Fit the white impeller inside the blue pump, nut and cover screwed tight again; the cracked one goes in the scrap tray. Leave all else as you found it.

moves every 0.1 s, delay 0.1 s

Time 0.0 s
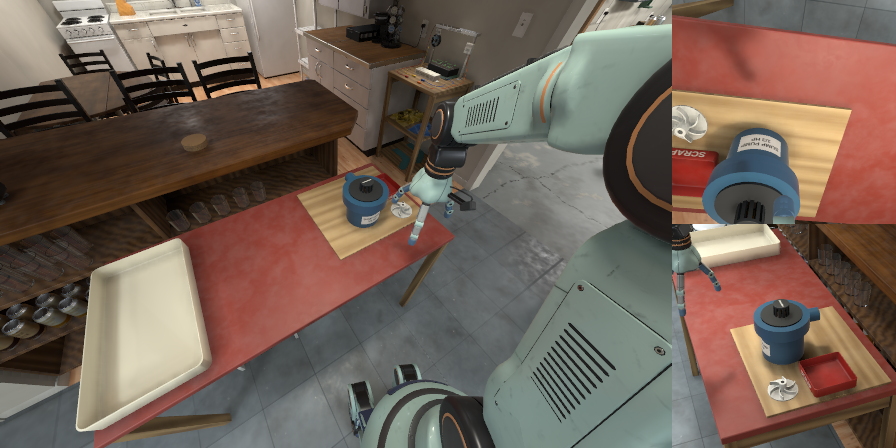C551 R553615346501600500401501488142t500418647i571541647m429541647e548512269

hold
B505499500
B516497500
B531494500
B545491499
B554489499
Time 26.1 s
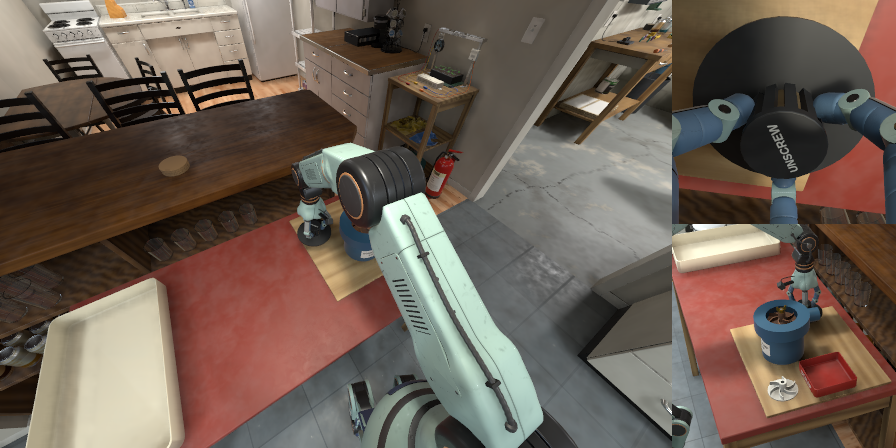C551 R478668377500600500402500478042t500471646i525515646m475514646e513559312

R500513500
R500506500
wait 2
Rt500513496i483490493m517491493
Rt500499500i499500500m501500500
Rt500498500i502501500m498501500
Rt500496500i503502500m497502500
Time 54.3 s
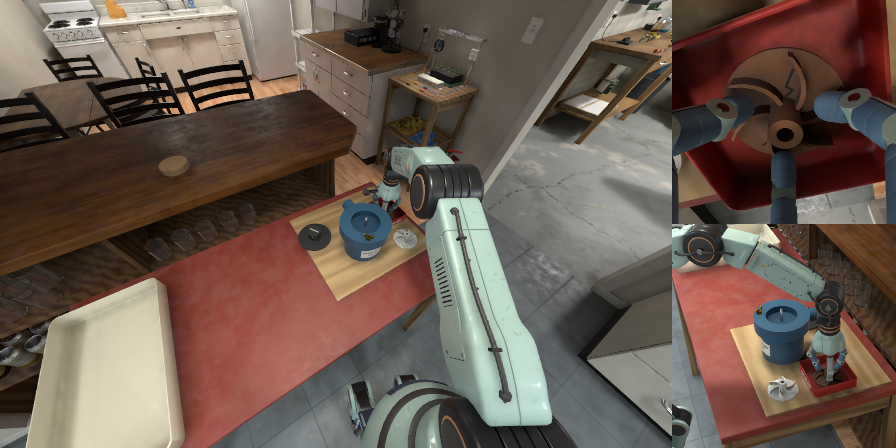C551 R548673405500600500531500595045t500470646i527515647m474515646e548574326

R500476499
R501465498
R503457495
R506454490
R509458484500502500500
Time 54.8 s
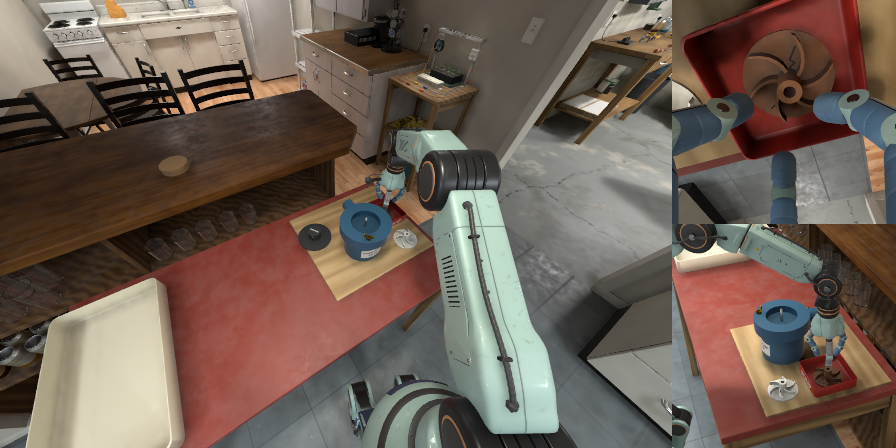C551 R549654403500600500531500595044t500470646i526515647m474515646e549561321

R513466479500505500500
R516477474499514500500
R518487471499525500500
R519495469499534500500
R519500468499537500500
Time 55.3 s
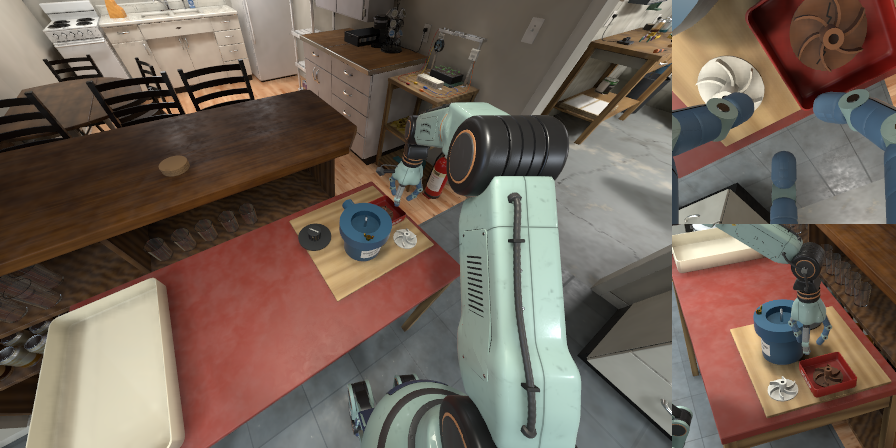C551 R557643391500600501556499583044t500470646i526515647m474515646e551545312

R518507470499532500500
R516517474499522500500
R513527481500512500500
R508536488500505500500
R504535494
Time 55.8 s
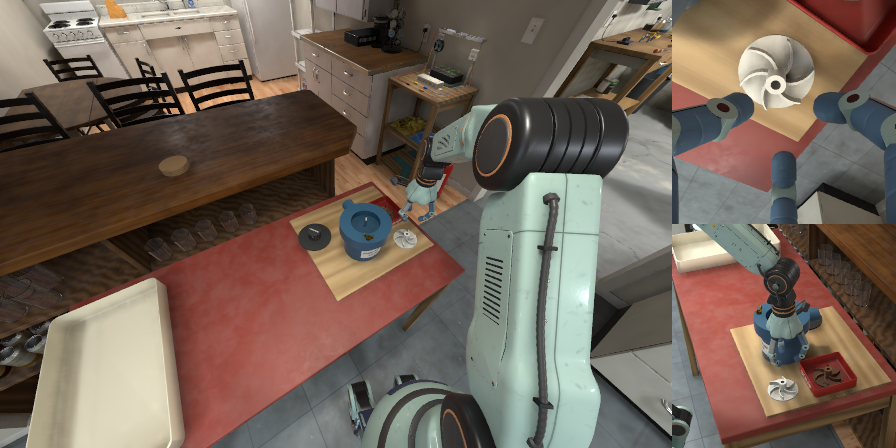C551 R565651377500600500585500552044t500470646i526515647m474515646e555538306

R501527498
R500516500
R500507500
hold
hold
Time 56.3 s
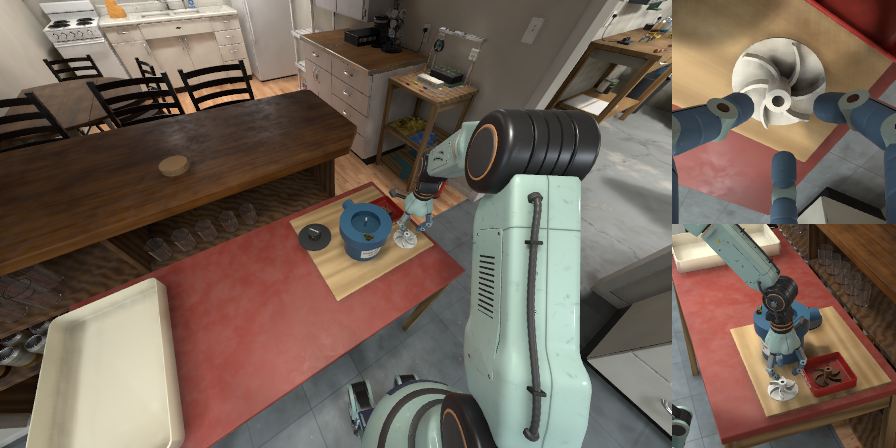C551 R566662376500600500586500552044t500470646i526515647m474515646e556543310

R500507499
R500515497
R500522497
R500524497
R500520498
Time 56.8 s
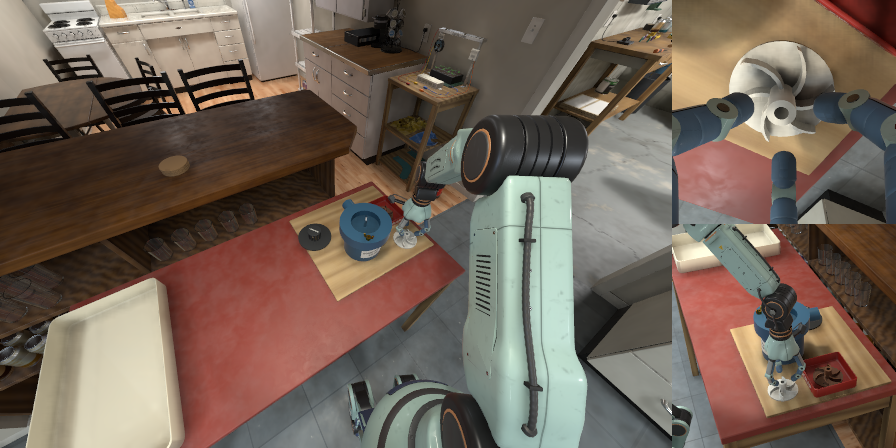C551 R566669375500600500586500552044t500470646i526515647m474515646e556545312

R500514499
R500507500
hold
hold
R500500500
Rt500504500i496497500m504498500
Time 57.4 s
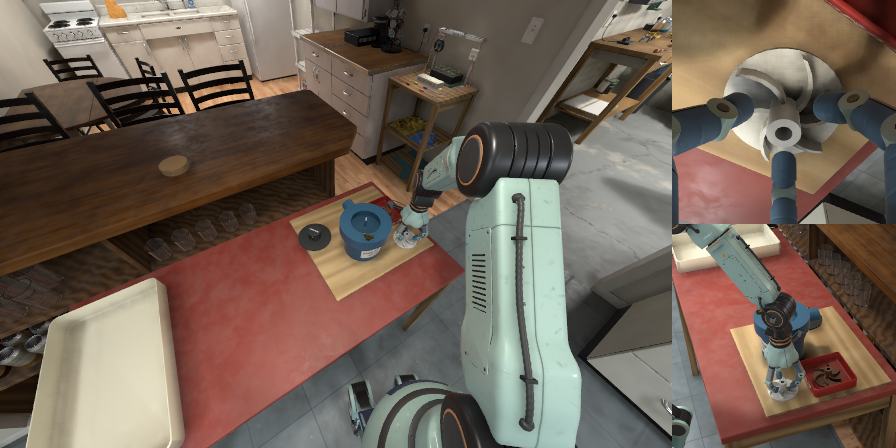C551 R566674375500600500586500552044t500470646i526515647m474515646e557549314

hold
Rt500504500i496497500m504498500
Rt500504500i496498500m504498500
Rt500504500i496498500m504498500
Rt500504500i496498500m504498500
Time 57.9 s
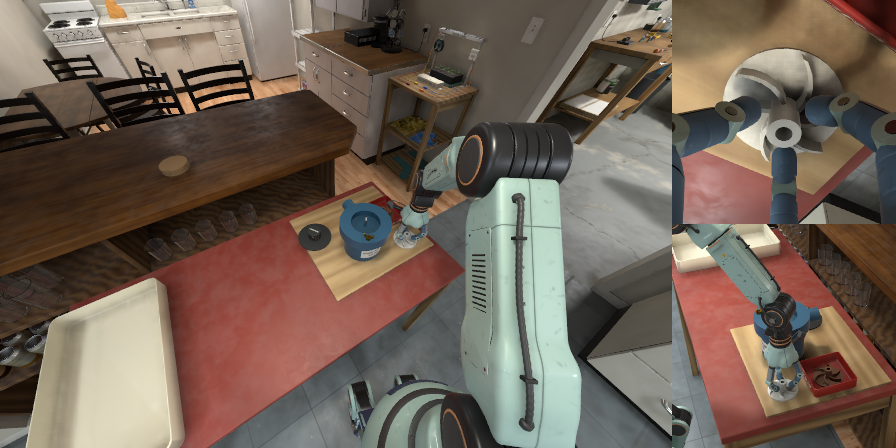C551 R566674375500600500586500552033t500476646i521512647m479512646e557549314

Rt500504500i496498500m504498500
Rt500504500i496498500m504498500
Rt500504500i495498500m504497500
Rt500504500i495497500m504497500
Rt500504500i495497500m504497500
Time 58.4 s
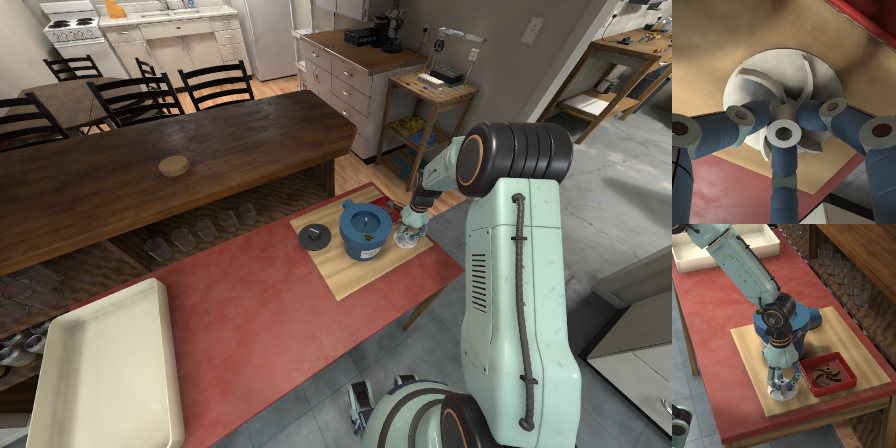C551 R566674375500600500586500552019t500482646i515509647m485509647e557549314

Rt500502499i496498498m503498498
Rt500508496i488493493m511494494
Rt500514492i481489487m519490488
R500499500t500516492i479488486m521489487
R500492500
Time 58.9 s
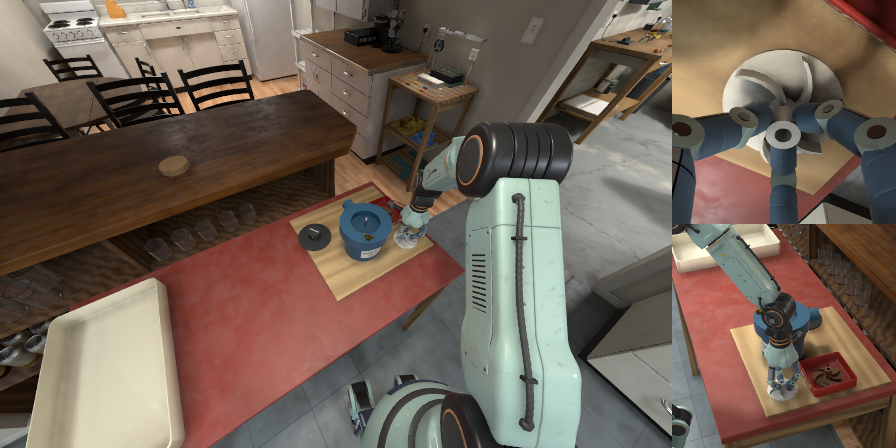C551 R566674375500600500586500552016t500484645i513507646m486508646e557549314

R500483500i480489487
R500471500
R500460500
R500452499
R499446499
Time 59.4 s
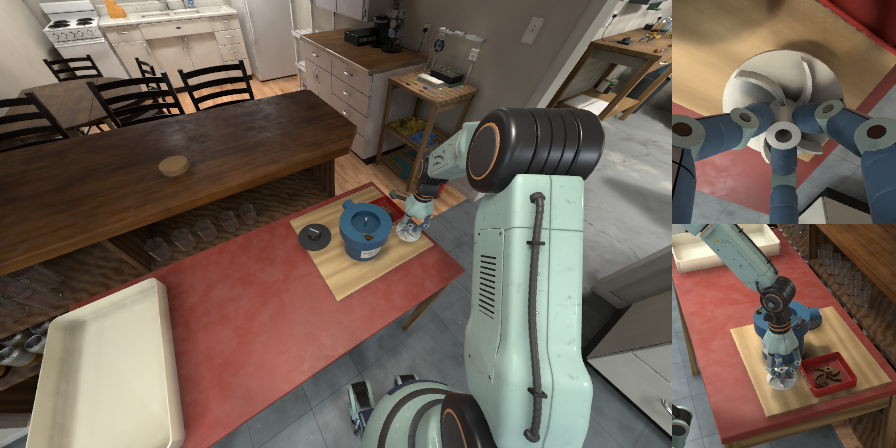C551 R566659375500600500586500552015t500484645i513507646m486508646e556542309

R499445499
R496447500
R488452498499498500500
R477458496499495500500
R463472492500492500500
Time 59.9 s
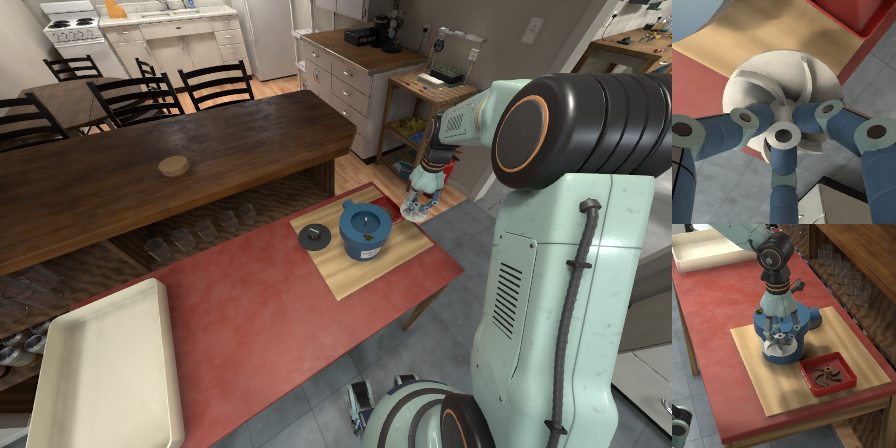C551 R562631374500600500585500553015t500484645i513507646m486508646e553530298

R452485490500489500500
R447494490500488500500
R447499490499488500500
R449502491499488501500
R454503491500489501500
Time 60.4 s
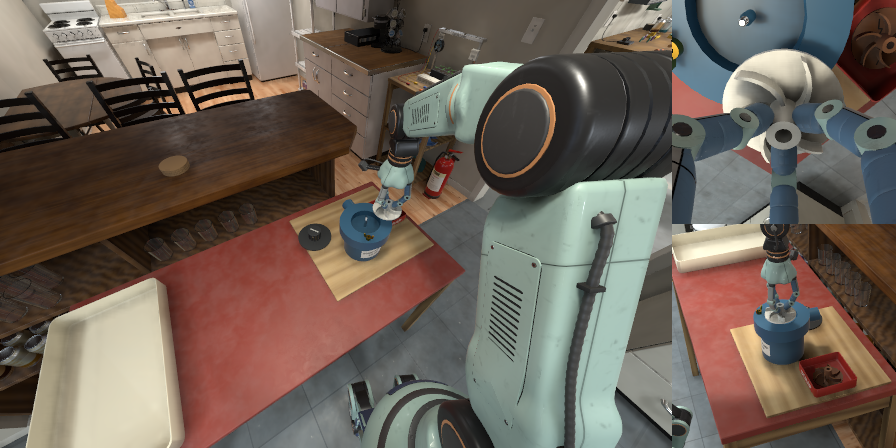C551 R533626369501600500570500571015t500484645i513507646m486508646e542525291

R467506493500492501500
R480509496500495501500
R491507499500497500500
hold
R500500500500500501500
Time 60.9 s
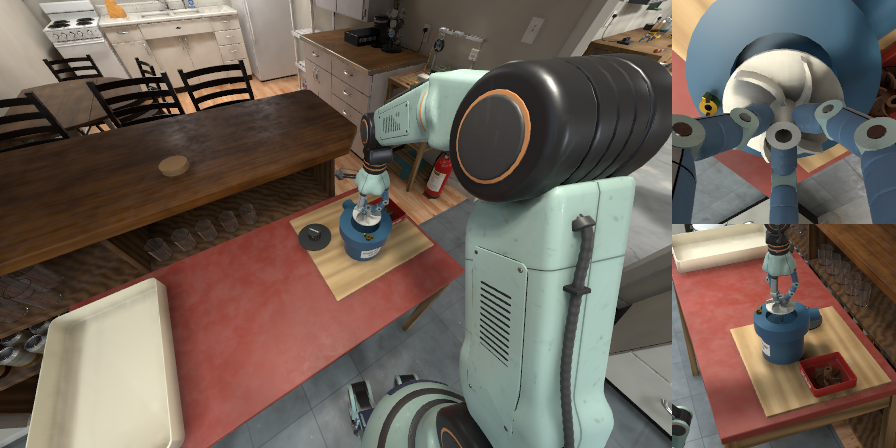C551 R523629367501600500563499577015t500484645i513507646m486508646e539525291

hold
hold
R500504500
R500510500
R500513500
